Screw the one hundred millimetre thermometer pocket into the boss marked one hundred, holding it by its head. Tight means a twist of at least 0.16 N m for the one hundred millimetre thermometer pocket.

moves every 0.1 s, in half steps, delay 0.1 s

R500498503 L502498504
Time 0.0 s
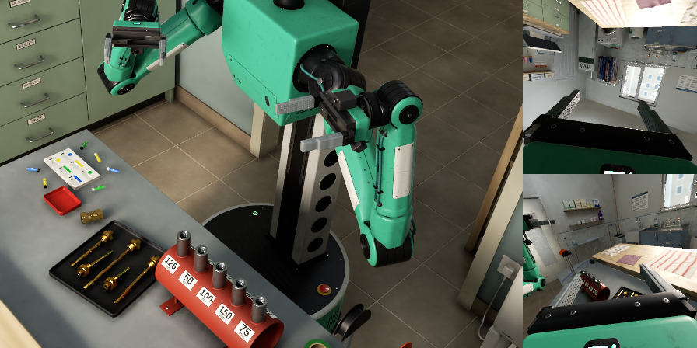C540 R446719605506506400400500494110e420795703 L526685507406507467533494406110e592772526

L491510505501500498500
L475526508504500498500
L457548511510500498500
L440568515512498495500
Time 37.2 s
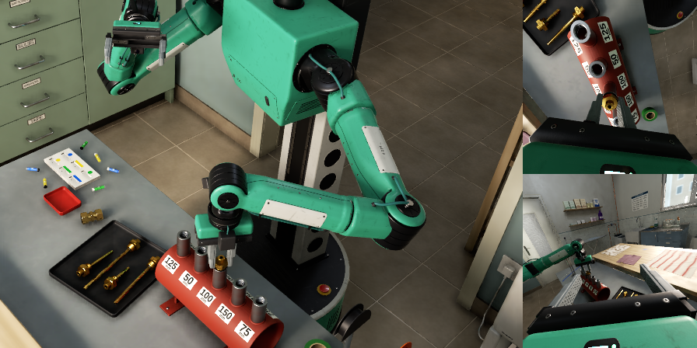C540 R446719605506507400400500494110e420795703 L501779508500600500599500511027e591748518

L499496502498606499500
L499498502498604499500
L499498502500606500500
L499498502500606500500
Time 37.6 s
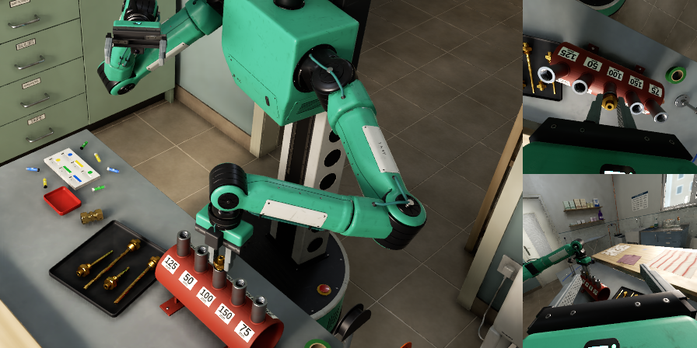C540 R446718605506507400400500494110e420795703 L501779508500600500577500436027e591748518

L499498502498606499500
L497496503498606499500
L497496503500606500500
L497496503499606502500
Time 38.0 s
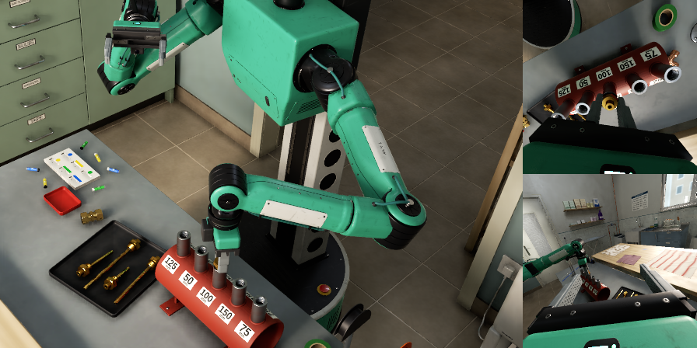C540 R446719605506507400400500494110e420795703 L501779507500600500508500400027e591747518

L496496505499606502500
L496496505500606500500
L496496505500606500500
L498496506500606500500
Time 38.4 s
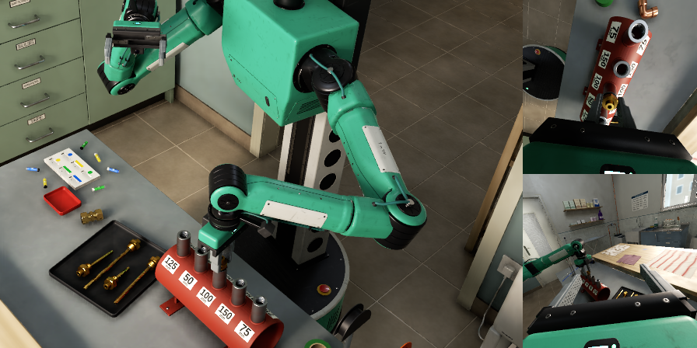C540 R446719605506507400400500494110e420795703 L501779507500600500433500426027e591747518

L498496506500606500500
L498498506500608500500e498494499
L498498506500606500500
L499498507500606500500
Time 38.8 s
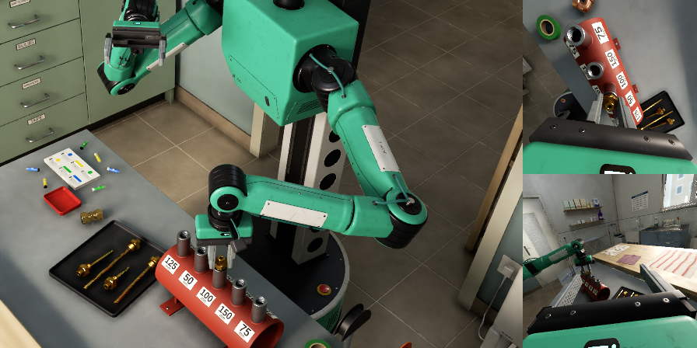C540 R446719605506507400400500494110e420795703 L501779507500600500400500497027e591746518

L499498507500606500500
L499498507500606500500
L500498506500604500500
L500498506500606500500
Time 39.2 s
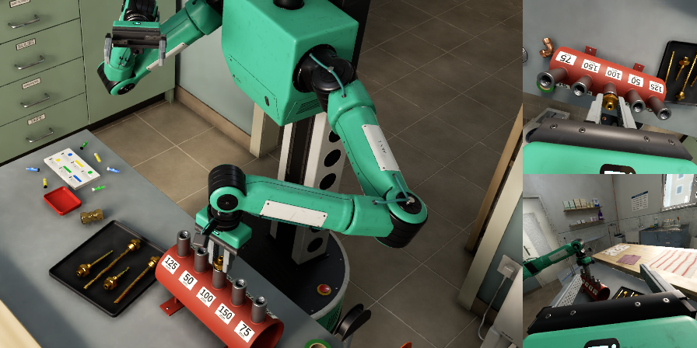C540 R446719605506507400400500494110e420795703 L501779507500600500428500570027e591746518

L500496506500582500500
L500496506500540500500
hold
hold
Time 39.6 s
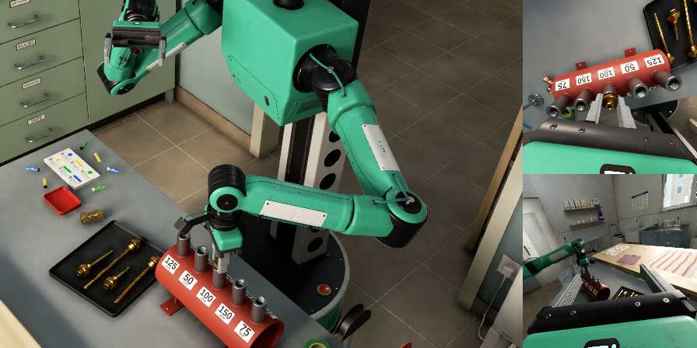C540 R446719605506507400400500494110e420795703 L501779507500600501469500595027e591746518

L502496504500500500513
hold
hold
hold
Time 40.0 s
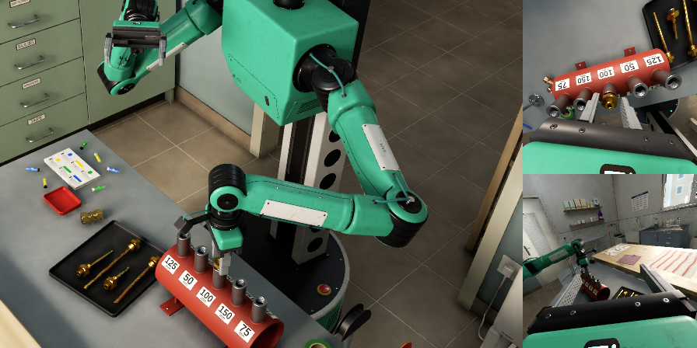C540 R446718605506507400400500494110e420795703 L501779508500600501469499595040e591746518

L500500503500492500500
L500498503500454500500
L500498503500414500500
L500498503500398500500
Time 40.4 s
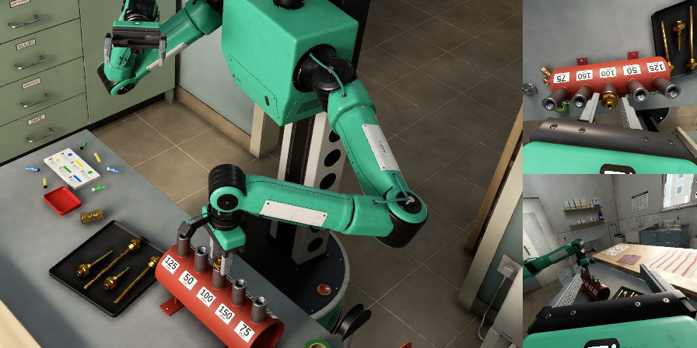C540 R446719605506507400400500494110e420795703 L501779508500600501447500585040e591746518

L500498503500396500500
L500496503500396500500
L500496503500394500500
L500498503499394502500
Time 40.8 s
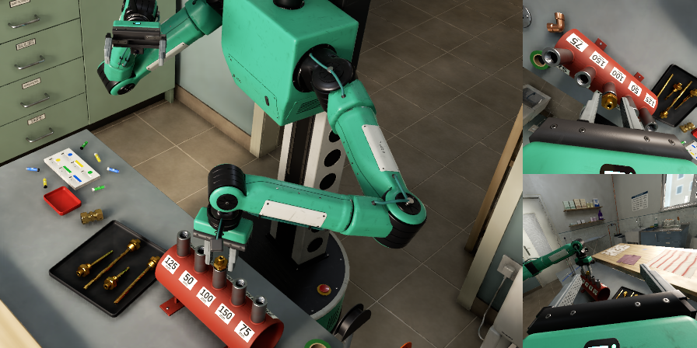C540 R446719605506507400400500494110e420795703 L501779508500600501402500521040e591747518

L500498503499394502500e498494499
L502496504500394500500
L502496504500394500500
L500498503502394501500
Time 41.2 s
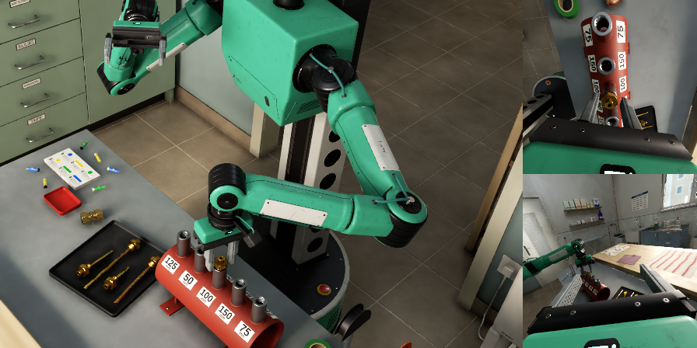C540 R446719605506507400400500494110e420795703 L501779508500600500417500444040e591746518

L502498501502394501500
L502498501500394500500
L500498503500394500500
L499498504500394500500
